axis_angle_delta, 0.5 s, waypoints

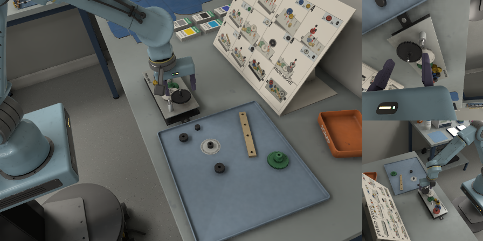R 521 -90 82, 1 1 -100, -98 20 -1, 63. Base. Camera 396 -674 589, 16 67 -73, 92 -36 -12

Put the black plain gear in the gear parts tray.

position: -0.1 0.1 -1.7; rotation: -0.74 0.68 0.00 0.7
base: 0.0 0.0 0.0
